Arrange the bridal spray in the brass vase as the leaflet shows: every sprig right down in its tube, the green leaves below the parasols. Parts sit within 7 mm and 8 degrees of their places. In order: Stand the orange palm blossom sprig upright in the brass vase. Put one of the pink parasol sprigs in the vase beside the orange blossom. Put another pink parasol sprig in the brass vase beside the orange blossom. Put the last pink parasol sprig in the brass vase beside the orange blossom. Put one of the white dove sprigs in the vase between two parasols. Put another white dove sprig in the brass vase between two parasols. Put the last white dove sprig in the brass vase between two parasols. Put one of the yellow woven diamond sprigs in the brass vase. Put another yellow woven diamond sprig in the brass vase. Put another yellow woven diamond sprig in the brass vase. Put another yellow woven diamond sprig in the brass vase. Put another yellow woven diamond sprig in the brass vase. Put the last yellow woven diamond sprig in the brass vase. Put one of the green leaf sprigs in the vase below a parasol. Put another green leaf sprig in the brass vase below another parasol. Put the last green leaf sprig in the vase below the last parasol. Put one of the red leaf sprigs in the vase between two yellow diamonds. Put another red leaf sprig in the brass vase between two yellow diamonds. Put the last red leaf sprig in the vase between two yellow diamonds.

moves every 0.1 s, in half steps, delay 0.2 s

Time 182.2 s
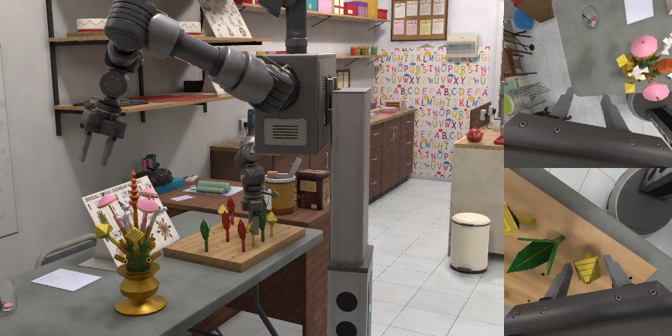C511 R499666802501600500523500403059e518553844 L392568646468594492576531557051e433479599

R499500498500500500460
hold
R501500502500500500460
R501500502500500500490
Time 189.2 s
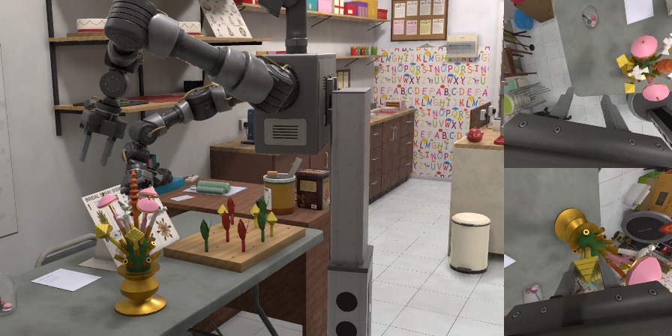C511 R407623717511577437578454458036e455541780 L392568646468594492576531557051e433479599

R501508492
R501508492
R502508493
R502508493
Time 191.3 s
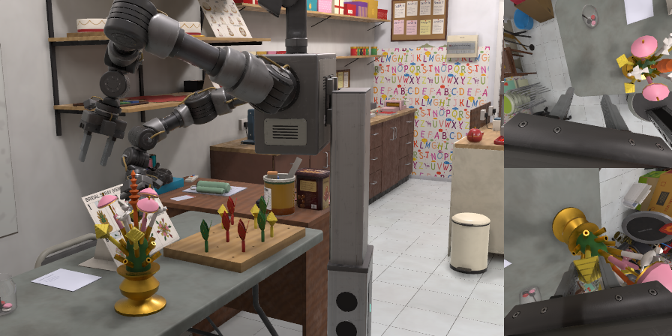C511 R407627714511577437578454458036e455544776 L392568646468594492576531557051e433479599

hold
hold
R499494506
R500484513
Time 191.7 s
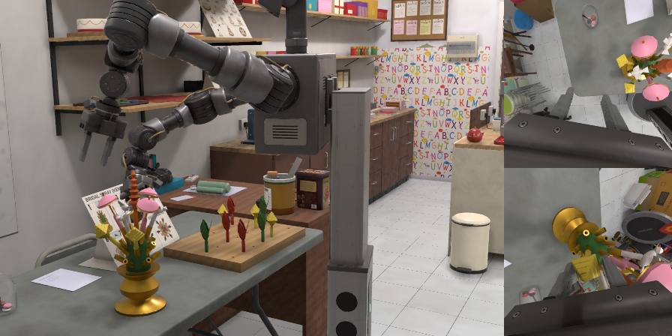C511 R407627713511577437578454458050e455544776 L392568645468594492576531557051e433479599

R497468525
R494456538
R500452554500500497500
R514458563503502495503
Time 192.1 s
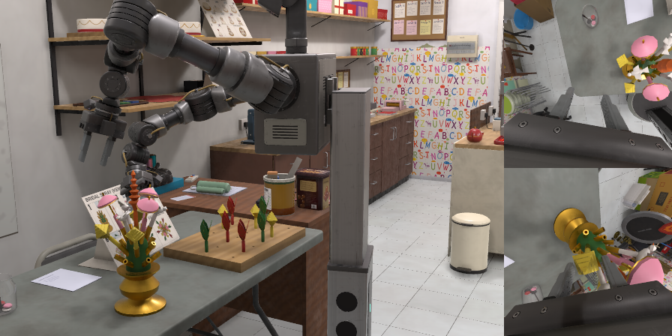C511 R406622717511577437578454458050e455541779 L392568645468594492576531557051e433479599

R533474573508506494500
R555494582511508491506
R568508586511510491500
R573512585511510491500
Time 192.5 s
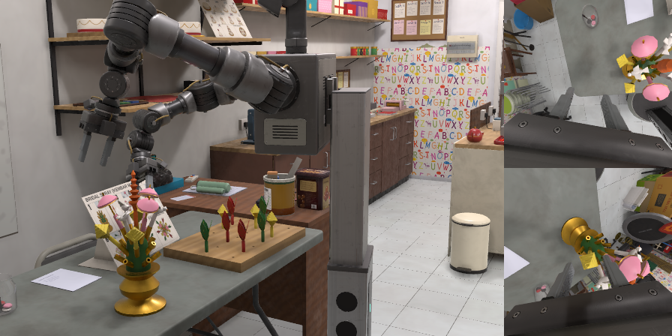C511 R411615731512579440575453454057e458534792 L392569645468594492576531557051e433479599

R574512580511510491500
R575512578513510490500
R576512580514510492500
R576512580514510492503
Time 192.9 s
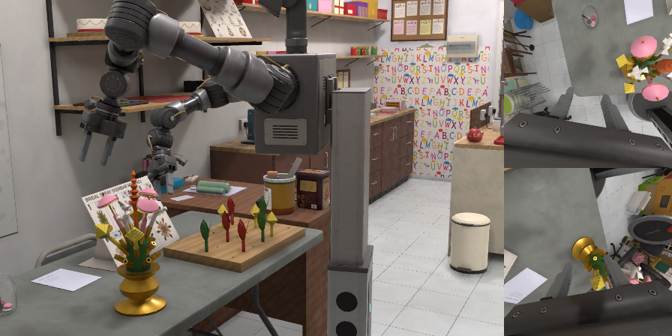C511 R426618748512583445568453444056e467533811 L392568646468594492576531557051e433479599

R578512579514510492500
R578512579514510492500
R578510579514510492500
R578512576515510493500
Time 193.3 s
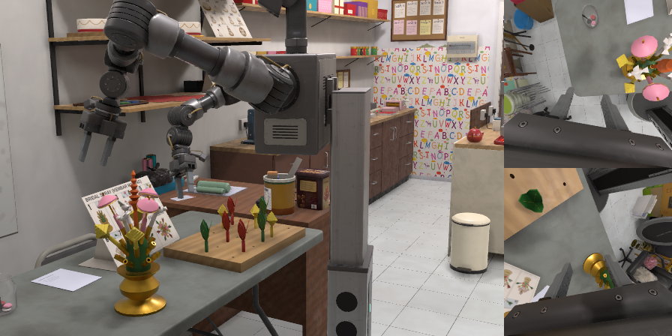C511 R443620765513587453561456434059e480532826 L392568645468594492576531557051e433479599

R581512576517510492500
R581514573517510492500
R580514575517512492500
R583516575518512493500e559488535
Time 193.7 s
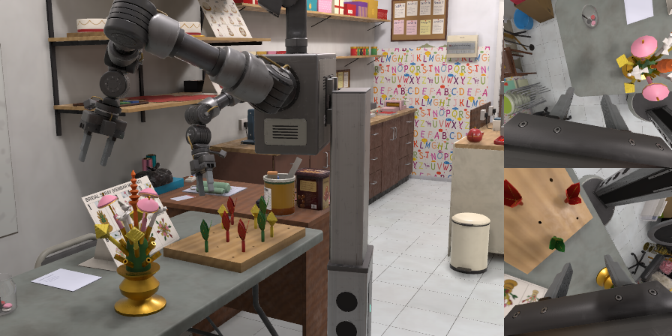C511 R459623781514591462553460425059e493531838 L392568646468594492576531557051e433479599

R583516575519512492500
R584516574519512492500
R582516570518510493500
R584518571519510495500
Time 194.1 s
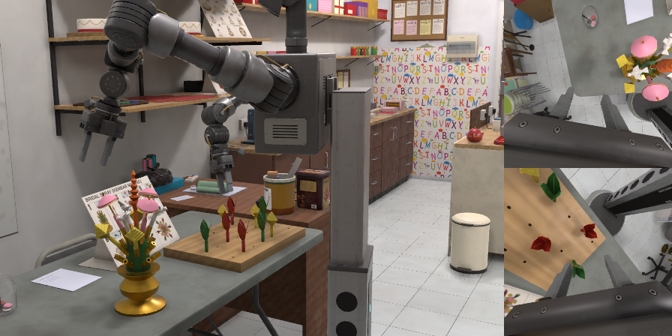C511 R477626797516595473544468416059e507528845 L392568646468594492576531557051e433479599

R584520571519512495500
R583522572521512494500
R583524572522512495500
R583526569522512495500
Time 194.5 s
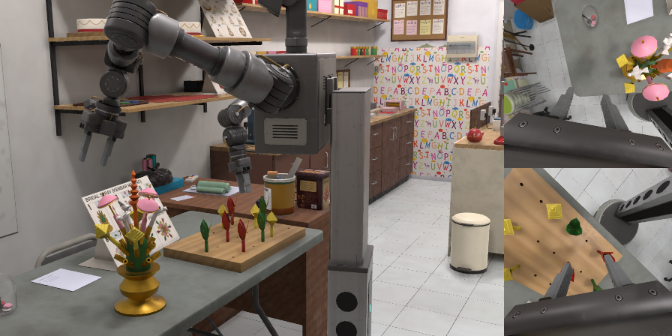C511 R495630812518597484536479409059e522529851 L392568646468594492576531557051e433479599

R579528565520512497500
R570530559519510498500
R555532546517508499500
R536534533514508499500
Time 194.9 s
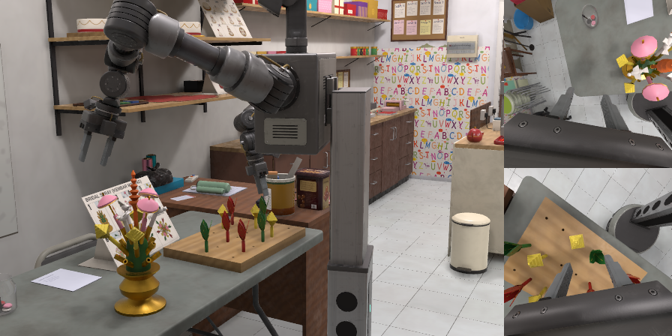C511 R512636826520598497527492404059e536530853 L392568646468594492576531557051e433479599

R519526518509506498500
R506514508504502499500
R500502500
hold
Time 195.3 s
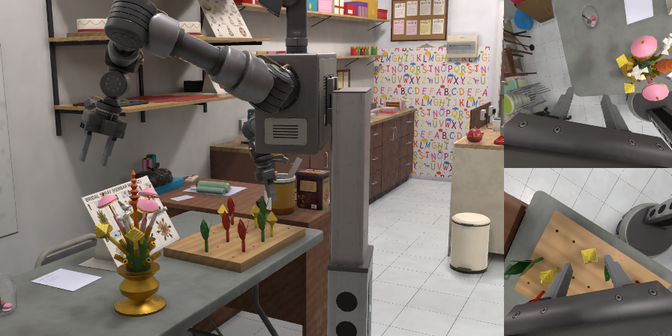C511 R519642832521598504522500403059e541532853 L392568646468594492576531557051e433479599

hold
R500524500
R500552500
R502576499
